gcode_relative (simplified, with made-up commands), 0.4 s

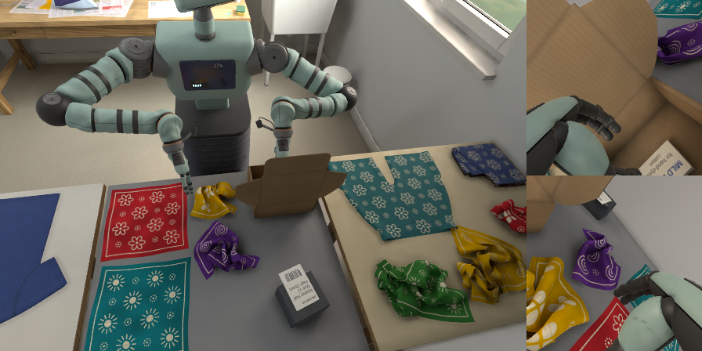R 412 -104 915, 0 1 -100, 98 20 0, 81, tips 12 -11 103, 18 89 104, 3 90 105. L 404 218 934, 0 0 -100, -100 0 0, 44, tips 12 -11 104, 18 -68 105, 4 -68 105. Base. Camera 989 23 1704, -58 14 -80, 15 99 6

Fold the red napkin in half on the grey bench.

T1 G91 G1 X1.1 Y-37.7 Z-2.8 A0.1 B-0.4 C-9.6 S80.6
T2 G91 G1 X5.3 Y-30.0 Z-6.4 A0.0 B0.0 C0.0 S44.6
